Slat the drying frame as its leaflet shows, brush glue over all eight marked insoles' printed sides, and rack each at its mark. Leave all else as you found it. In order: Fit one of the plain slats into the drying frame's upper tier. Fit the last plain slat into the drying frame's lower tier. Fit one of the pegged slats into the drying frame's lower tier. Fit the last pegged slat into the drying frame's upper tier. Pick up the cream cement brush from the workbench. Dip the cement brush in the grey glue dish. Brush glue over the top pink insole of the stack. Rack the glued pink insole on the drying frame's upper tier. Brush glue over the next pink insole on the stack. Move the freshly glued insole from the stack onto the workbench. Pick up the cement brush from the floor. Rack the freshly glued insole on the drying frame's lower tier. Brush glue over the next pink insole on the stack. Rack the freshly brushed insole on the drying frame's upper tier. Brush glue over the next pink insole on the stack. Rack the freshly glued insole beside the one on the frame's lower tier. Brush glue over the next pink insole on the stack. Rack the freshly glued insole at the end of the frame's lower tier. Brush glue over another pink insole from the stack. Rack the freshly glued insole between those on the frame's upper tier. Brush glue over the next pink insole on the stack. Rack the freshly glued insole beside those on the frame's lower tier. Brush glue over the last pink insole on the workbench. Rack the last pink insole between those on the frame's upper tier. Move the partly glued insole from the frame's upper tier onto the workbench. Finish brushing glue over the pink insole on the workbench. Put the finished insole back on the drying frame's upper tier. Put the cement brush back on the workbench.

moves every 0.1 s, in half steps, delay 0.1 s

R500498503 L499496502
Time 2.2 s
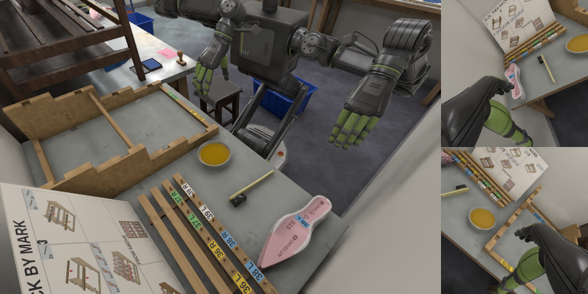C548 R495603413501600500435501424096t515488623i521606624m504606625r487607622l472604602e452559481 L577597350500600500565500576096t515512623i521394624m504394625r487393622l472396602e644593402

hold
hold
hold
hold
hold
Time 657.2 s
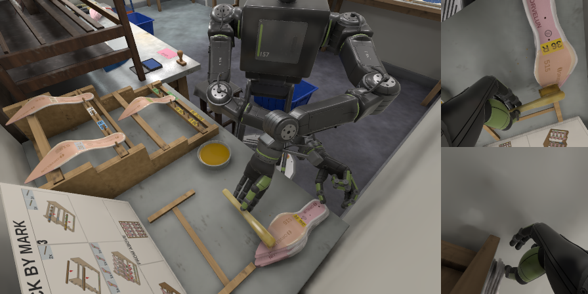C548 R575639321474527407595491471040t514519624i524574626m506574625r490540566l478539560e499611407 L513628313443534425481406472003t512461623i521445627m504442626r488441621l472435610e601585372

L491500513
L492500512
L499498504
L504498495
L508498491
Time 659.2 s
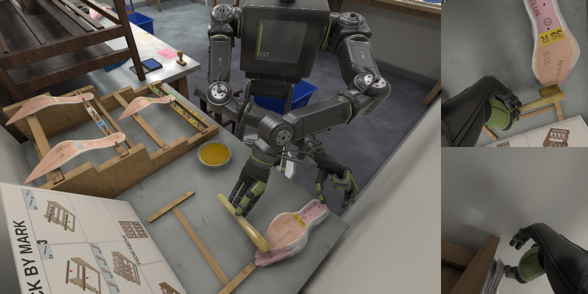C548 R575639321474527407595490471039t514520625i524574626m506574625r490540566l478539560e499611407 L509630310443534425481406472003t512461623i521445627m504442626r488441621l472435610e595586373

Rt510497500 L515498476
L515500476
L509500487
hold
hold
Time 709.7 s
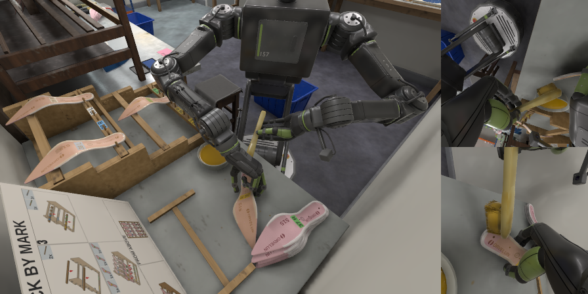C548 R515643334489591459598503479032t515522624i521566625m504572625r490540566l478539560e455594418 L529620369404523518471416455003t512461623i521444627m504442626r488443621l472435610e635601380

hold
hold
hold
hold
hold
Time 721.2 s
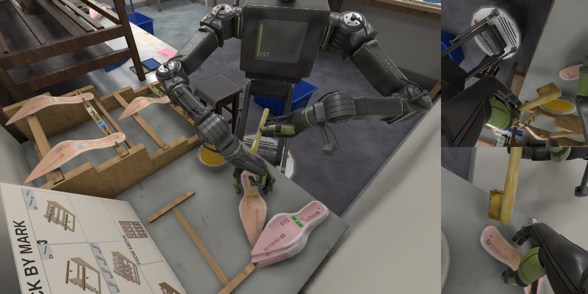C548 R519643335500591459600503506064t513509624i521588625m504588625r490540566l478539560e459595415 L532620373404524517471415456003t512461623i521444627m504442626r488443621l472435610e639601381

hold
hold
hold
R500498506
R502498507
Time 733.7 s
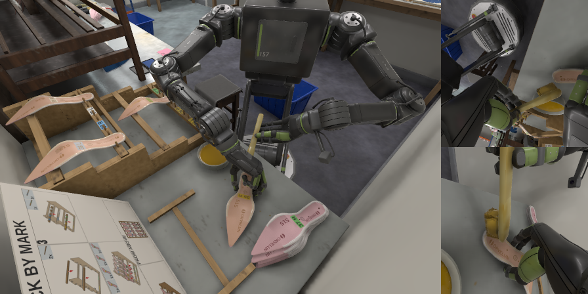C548 R515643335490591460598503481039t515521624i521574626m503574626r490540566l478539560e454593418 L529622370404524514472416453003t512461623i521444627m504442626r488443621l472435610e636602381

R500494503 L516472533
R497482500 L508480521
R491466498
R480442493
R467424495
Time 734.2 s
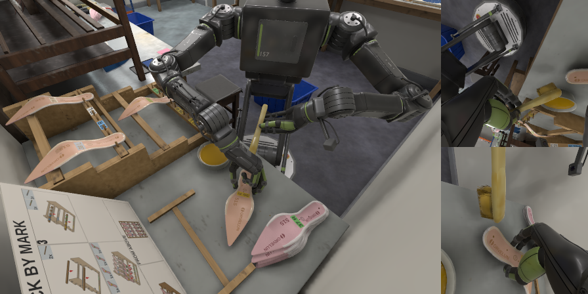C548 R513636334490591460598503481039t515521624i521574626m503574626r490540566l478539560e453590418 L531618374404524514472417453003t512461623i521444627m504442626r488443621l472435610e639601381

R454424516500502503500
R443436541500504506500
R439452561499504507500
R437466575501504508500e442474563 L496498505498502499500
R437474578499504510500 L478496510494504498500
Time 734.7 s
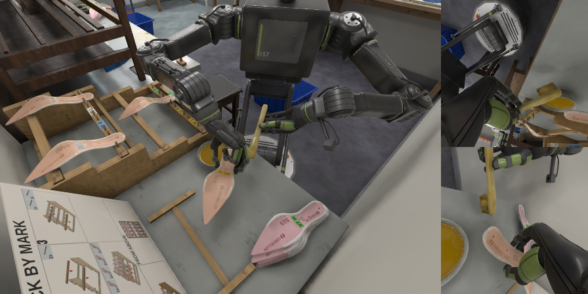C548 R498621345484590460597508478039t515521624i521574626m503574626r490540566l478539560e441582429 L531618375404524515471416453003t512461623i521444627m504442626r488443621l472435610e639601381

R439476579501506508500 L457494516490506494500
R439480582500510506500 L431492525482508490500
R440484583499512504500 L410492530476510487500
R443490586497518500500 L402494534475512486500
R448494587495522496500 L410504533476510487500
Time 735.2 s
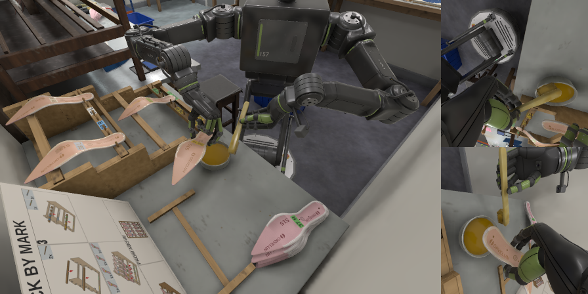C548 R481616368475589461594512468039t515521624i521574626m503574626r490540566l478539560e428579453 L511617381409536518460413471003t512461623i521444627m504442626r488443621l472435610e617595374

R451500590492526493500 L439528524484508491500
R454504592491528492500 L471550512491504495500
R456504589491530492500 L495554503
R454504590492530491500 L503546503
R452506591492528491500 L504524501
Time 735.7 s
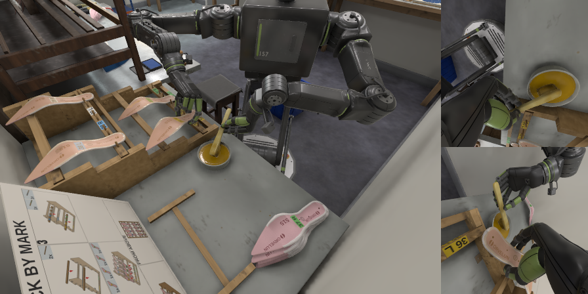C548 R467617392471587461582501443039t514521624i521573626m503575626r490540566l478539560e425575489 L502629384411542518455413479003t512461623i521444627m504442626r488443621l472435610e607598374

R449508588492526493500e536470638 L503502500
R446514583495520496500 L502476501
R446516575497512497500 L502454501
R454516558 L503446500
R469512539 L503452500
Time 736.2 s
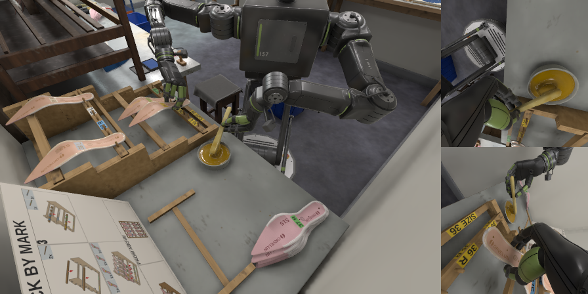C548 R453621414469587461573495431039t514520624i521574626m503575626r490540566l478539560e437567520 L502622384411542518455413479003t512461623i521444627m504442626r488443621l472435610e607595373

R486506519 L501470498
R496500505
hold
hold
hold
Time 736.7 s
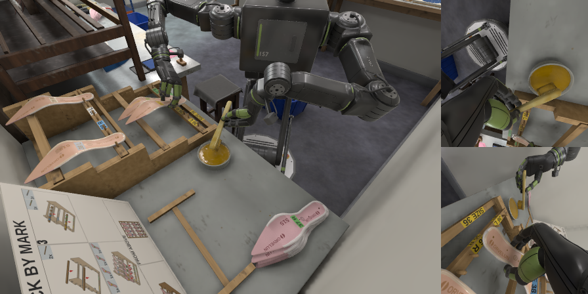C548 R450622416469587461573495432039t514520624i521574626m503575626r490540566l478539560e438567522 L502619384411542518455413479003t512461623i521444627m504442626r488443621l472435610e606593373

hold
R504498501
L504500501
R503498500
hold
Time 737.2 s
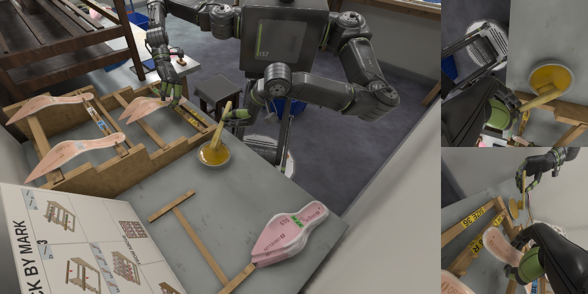C548 R451622416469587461573496432039t514520624i521574626m503575626r490540566l478539560e438567522 L502619384411542518455413479003t512461623i521444627m504442626r488443621l472435610e606593373

hold
R503498500
hold
hold
hold
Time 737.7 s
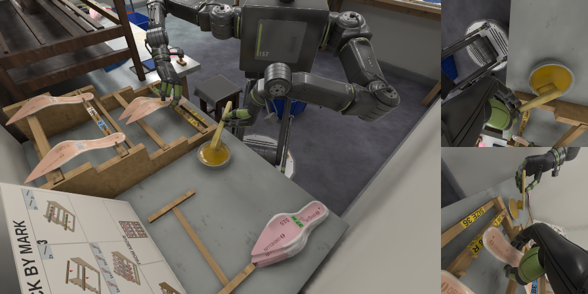C548 R451622416469587461573496432039t514520624i521574626m503575626r490540566l478539560e438567522 L502619384411542518455413479003t512461623i521444627m504442626r488443621l472435610e606593373

hold
hold
hold
hold
hold
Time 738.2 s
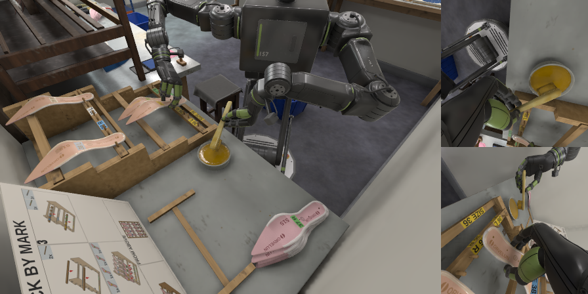C548 R451622416469587461573496432039t514520624i521574626m503575626r490540566l478539560e438567522 L502619384411542518455413479003t512461623i521444627m504442626r488443621l472435610e606593373

hold
hold
R503514503500502503500
R505530504502504504500
R505536504
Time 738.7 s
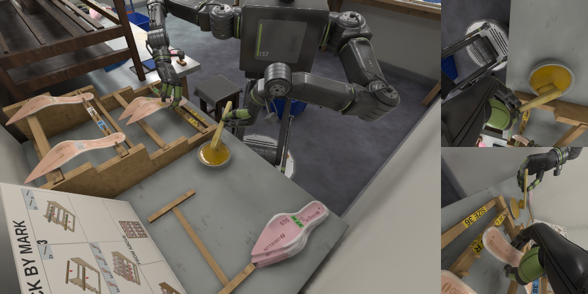C548 R451625416467587462572497431039t514520624i521574626m503575626r490540566l478539560e438566522 L502619384411542518455413479003t512461623i521444627m504442626r488443621l472435610e606593373

R504532501502502501500
R503526500
R503518500
R502508501
hold
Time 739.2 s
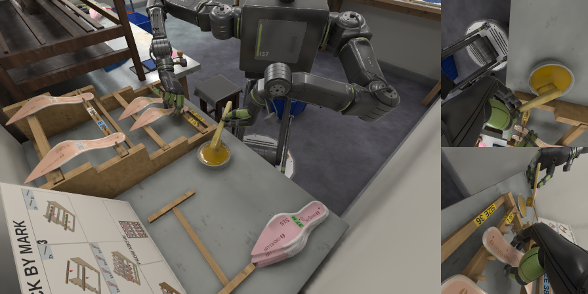C548 R451632416466587463571498430039t514521624i521574626m503575626r490540566l478539560e437566520 L502619384411542518455413479003t512461623i521444627m504442626r488443621l472435610e606593373

hold
Rt497492500i500508500m500508500
Rt497486500i500512500m500510500
Rt497484500i499513500m500510500
Rt498490500i500509500m500507500
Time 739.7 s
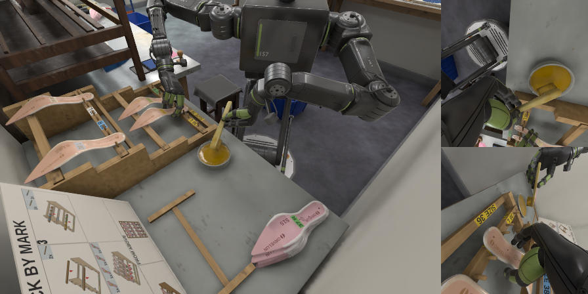C548 R451632417466587463571498430060t511509624i521584626m503583626r490540566l478539560e437566520 L502619384411542518455413479003t512461623i521444627m504442626r488443621l472435610e606593373

Rt500499500i500501499m501502499
Rt500504500i501498499m501499499
Rt501505500
Ri500499500
hold
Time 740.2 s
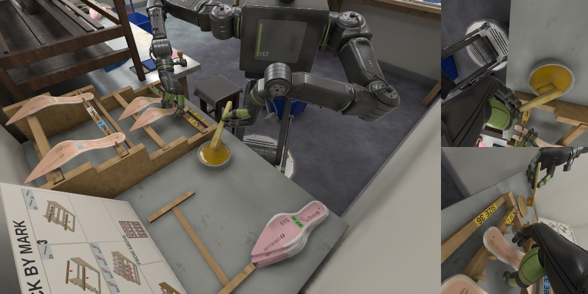C548 R451632417466587463571498430059t511510624i521585625m504584625r490540566l478539560e437566520 L502619384411542518455413479003t512461623i521444627m504442626r488443621l472435610e606593373

hold
hold
hold
hold
hold
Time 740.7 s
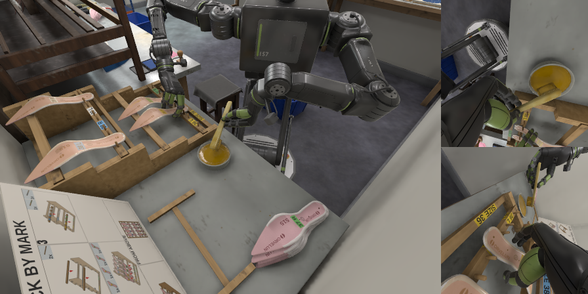C548 R451632417466587463571498430059t511511624i521584626m504584625r490540566l478539560e437566520 L502619384411542518455413479003t512461623i521444627m504442626r488443621l472435610e606593373

hold
hold
hold
hold
hold
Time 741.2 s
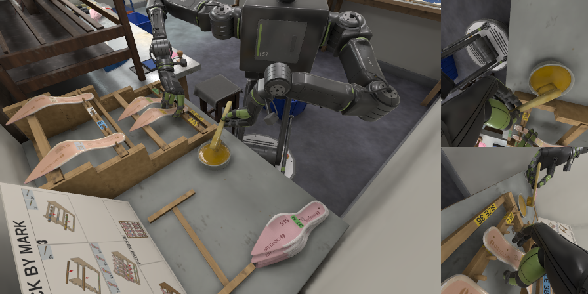C548 R451632417466587463571498430059t511511624i521584626m504584625r490540566l478539560e437566520 L502619384411542518455413479003t512461623i521444627m504442626r488443621l472435610e606593373

hold
hold
hold
hold
hold
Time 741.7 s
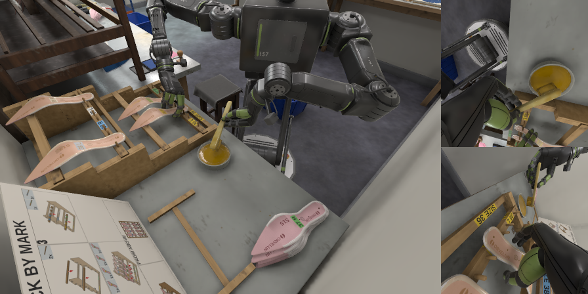C548 R451632417466587463571498430059t511511624i521584626m504584625r490540566l478539560e437566520 L502619384411542518455413479003t512461623i521444627m504442626r488443621l472435610e606593373

hold
hold
hold
hold
hold
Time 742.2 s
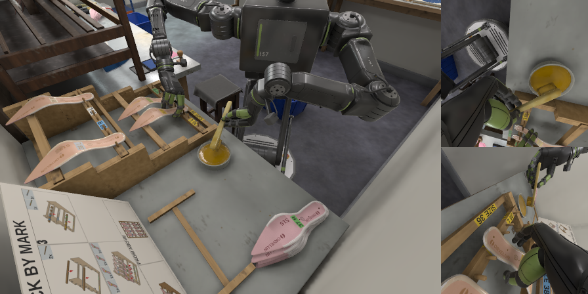C548 R451632417466587463571498430059t511511624i521584626m504584625r490540566l478539560e437566520 L502619384411542518455413479003t512461623i521444627m504442626r488443621l472435610e606593373

hold
hold
hold
hold
hold
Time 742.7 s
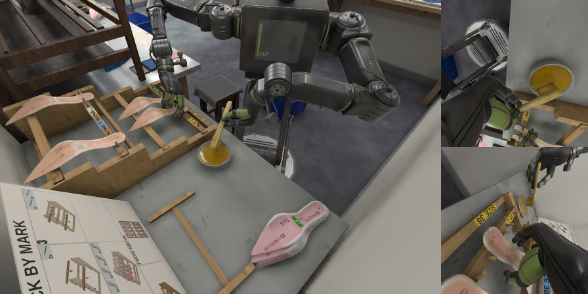C548 R451632417466587463571498430059t511511624i521584626m504584625r490540566l478539560e437566520 L502619384411542518455413479003t512461623i521444627m504442626r488443621l472435610e606593373

hold
hold
hold
hold
hold
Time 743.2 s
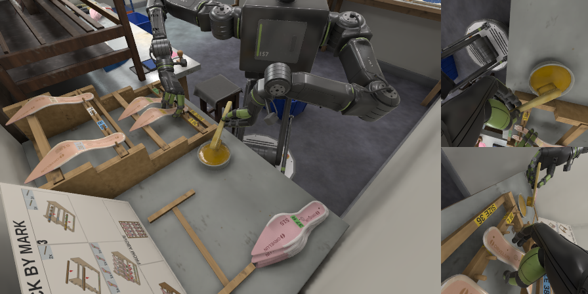C548 R451632417466587463571498430059t511511624i521584626m504584625r490540566l478539560e437566520 L502619384411542518455413479003t512461623i521444627m504442626r488443621l472435610e606593373

hold
hold
hold
hold
hold
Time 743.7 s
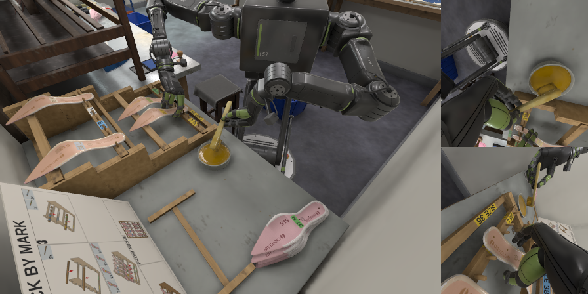C548 R451632417466587463571498430059t511511624i521584626m504584625r490540566l478539560e437566520 L502619384411542518455413479003t512461623i521444627m504442626r488443621l472435610e606593373

hold
hold
hold
hold
hold
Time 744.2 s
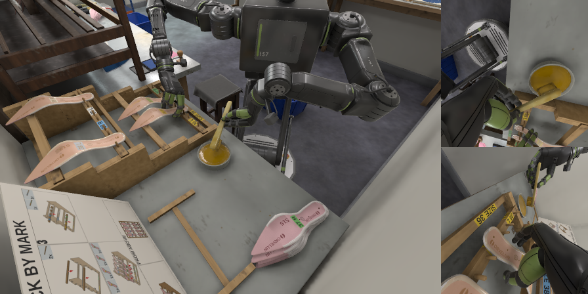C548 R451632417466587463571498430059t511511624i521584626m504584625r490540566l478539560e437566520 L502619384411542518455413479003t512461623i521444627m504442626r488443621l472435610e606593373

hold
hold
hold
R503472500t504503501i503499500m502498500e505506512 L506492484497494500500
R505444497498500499500t504505501i503490500m502490500 L513486466496486499500
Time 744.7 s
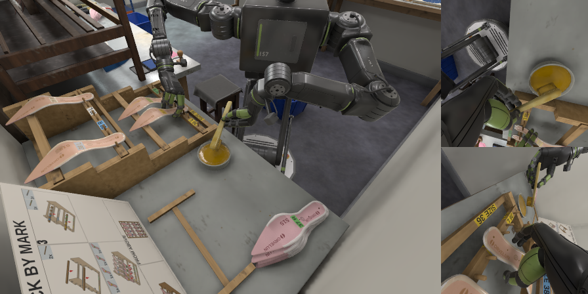C548 R451630416466587463571498430058t512511624i521584626m504584625r490540566l478539560e437566520 L503618383411542516455413479003t512461623i521444627m504442626r488443620l472435610e607592373

R520432477499502489500m502494501 L520480446494476498500
R536438452501504477500t501504500i501496500m501495500 L524476433493470496500
R545456433502504470500t500504500i500497500m500497500 L526474425493468496500
R549472423501504466500 L525476423493468496500
R554480420500504463500t500505499i500495499m500496499r500500499l501500499 L525478423490466496500
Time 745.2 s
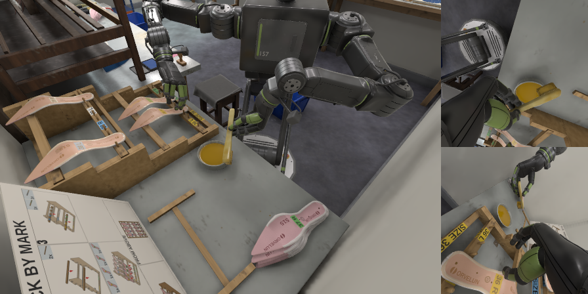C548 R460617403484592465567484427042t515518625i524575626m506575625r490540566l478539560e430571508 L509613364411545489459413473003t512461623i521444627m504442626r488443620l472435610e612586372

R557482420500504463500t500501500i500499500m500499500r499500500l501500500 L526480425490466496500
R563486425499504467500r499500500 L525484426493468496500
R570488429497502473500r500500501 L525490426493466496500
R582494436496498486500r501500500 L525496426491466495500
R594504450494492500500 L525500426490466496500
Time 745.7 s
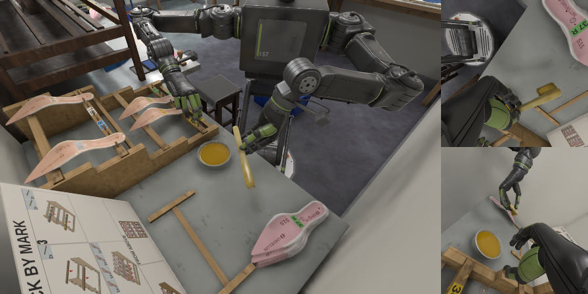C548 R479614382508593465559467426040t515519624i524574626m506574625r490540566l479539560e424578482 L515610341422546459465412468003t512461623i521444627m504442626r488443620l472435610e613581371

R600516468491488516500e503518402 L523502425491466498500
R602522480489486528500e509520402 L523506425493466496500e487490499
R603520486488484532500 L523508428493468496500e483486498
R601520487488484532500 L520506435491470498500e480492499
R598524488488486532500 L516506451494478498500
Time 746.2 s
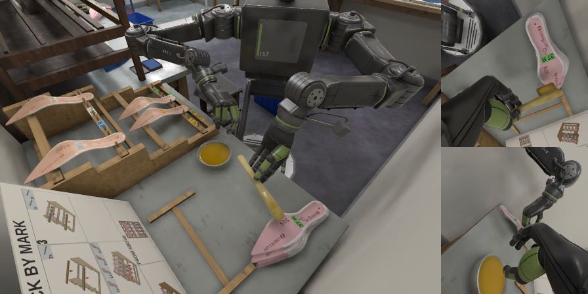C548 R506620375493590457575476438040t515519624i524574626m506574625r491540566l479539560e428584453 L522612320440544434473410465003t512461623i521444627m504442626r488443620l472435610e610579371

R598524488488486532500 L512502468496486499500
R598522488490484533500 L506498487
R600522486490484533500 L501496498498498499500
R601522479485484532500e592512395 L502496501
R599522469482486530500e597510407
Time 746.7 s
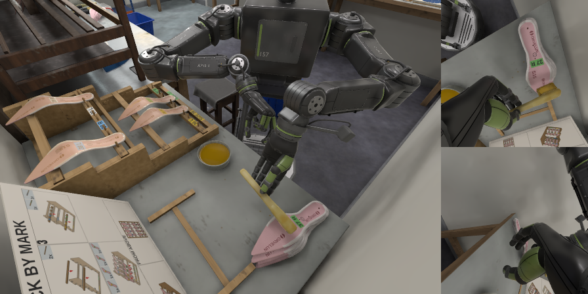C548 R532626370474579444587494451040t515519624i524574626m506574625r491540566l479539560e449591422 L523612315445544429474410465003t512461623i521444627m504442626r488443620l472435610e608578371

R593518457479488524500e594512426
R587514443476488516500e586514445
R576508431472490510500
R567506423471492506500 L500498503
R565504419469492505500
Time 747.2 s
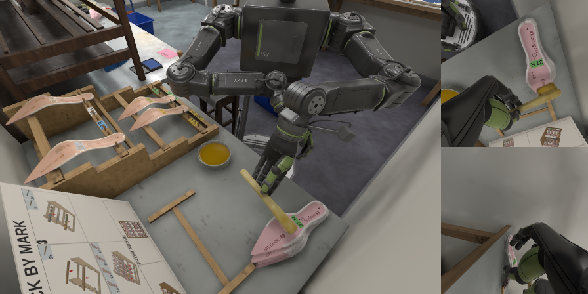C548 R554629352469559425592498460040t515519624i524574626m506574625r491540566l479539560e472595407 L524612315445544429474410465003t512461623i521444627m504442626r488443620l472435610e609579371

R564504418468492504500
R564504418468492504500e567518484
R561506418470492503500e567516487
R556510421472492502500e568536498
R547518424475492502500e566550507
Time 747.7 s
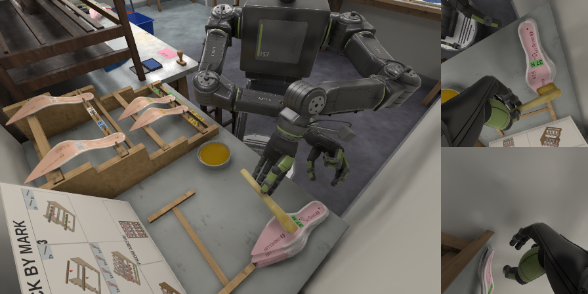C548 R572630329472534410594492468040t515519624i524574626m506574625r491540566l479539560e492601403 L524612315445544429474410465003t512461623i521444627m504442626r488443620l472435610e609578371

R525530444485496502500
R501536466494498500500
R493522483
hold
R496498502
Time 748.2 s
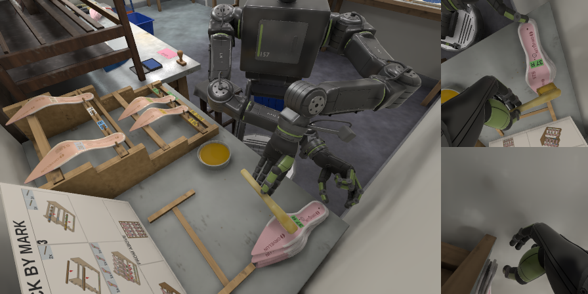C548 R576636320474528408595490470040t515519624i524574626m506574625r491540566l479539560e499607405 L524612315445544429474410465003t512461623i521444627m504442626r488443620l472435610e609579371

hold
hold
hold
L497498503
R495496503
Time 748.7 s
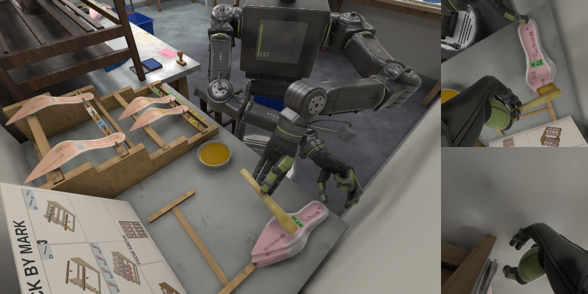C548 R576637320474528408595490470040t515519624i524574626m506574625r491540566l479539560e499607405 L524612315445544429474410465003t512461623i521444627m504442626r488443620l472435610e609579371

hold
L497496503
hold
hold
hold
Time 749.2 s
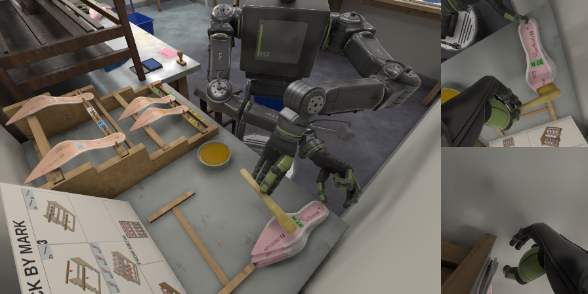C548 R575636320474528408595490470040t515519624i524574626m506574625r491540566l479539560e498607405 L523612315445544429474410465003t512461623i521444627m504442626r488443620l472435610e608578371

hold
hold
hold
hold
hold
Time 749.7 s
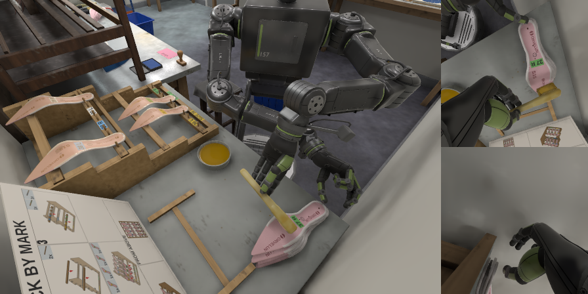C548 R575636320474528408595490470040t515519624i524574626m506574625r491540566l479539560e498607405 L523612315445544429474410465003t512461623i521444627m504442626r488443620l472435610e608578371

hold
hold
hold
hold
hold
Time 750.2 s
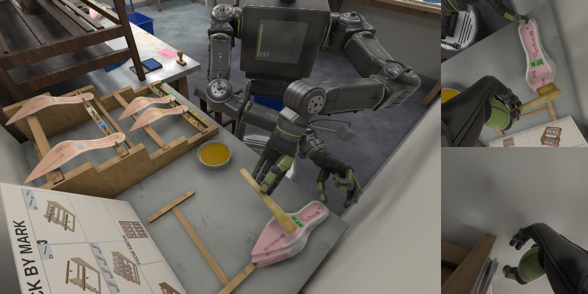C548 R575636320474528408595490470040t515519624i524574626m506574625r491540566l479539560e498607405 L523612315445544429474410465003t512461623i521444627m504442626r488443620l472435610e608578371

hold
hold
hold
hold
hold
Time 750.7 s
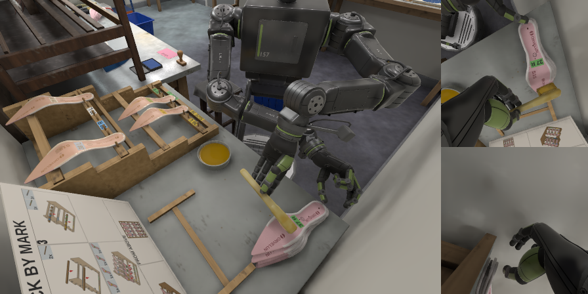C548 R575636320474528408595490470040t515519624i524574626m506574625r491540566l479539560e498607405 L523612315445544429474410465003t512461623i521444627m504442626r488443620l472435610e608578371

hold
hold
hold
hold
hold
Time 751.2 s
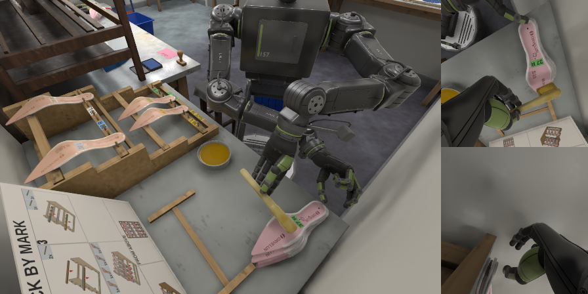C548 R575636320474528408595490470040t515519624i524574626m506574625r491540566l479539560e498607405 L523612315445544429474410465003t512461623i521444627m504442626r488443620l472435610e608578371

hold
hold
hold
hold
hold
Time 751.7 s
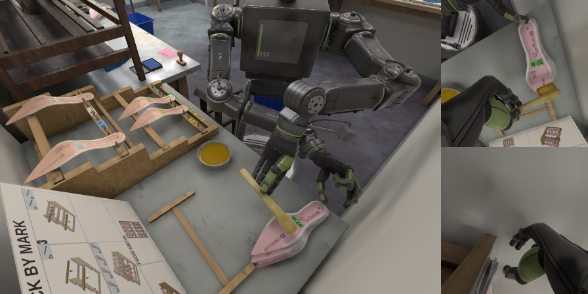C548 R575636320474528408595490470040t515519624i524574626m506574625r491540566l479539560e498607405 L523612315445544429474410465003t512461623i521444627m504442626r488443620l472435610e608578371

hold
hold
hold
hold
hold
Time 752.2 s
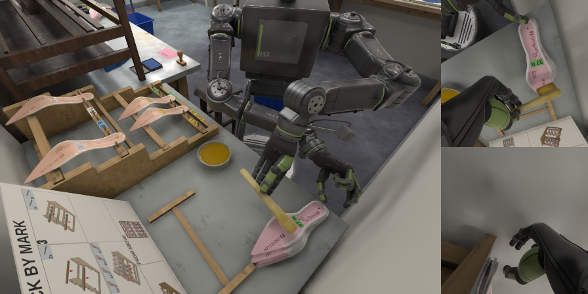C548 R575636320474528408595490470040t515519624i524574626m506574625r491540566l479539560e498607405 L523612315445544429474410465003t512461623i521444627m504442626r488443620l472435610e608578371

hold
hold
hold
hold
hold
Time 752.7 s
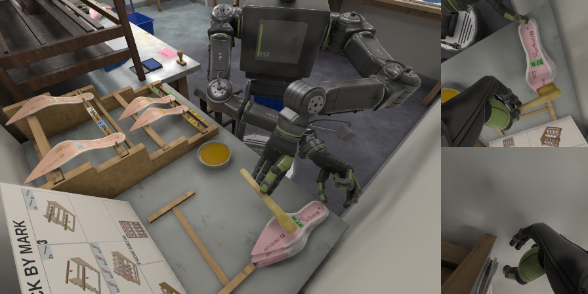C548 R575636320474528408595490470040t515519624i524574626m506574625r491540566l479539560e498607405 L523612315445544429474410465003t512461623i521444627m504442626r488443620l472435610e608578371

hold
hold
hold
hold
hold
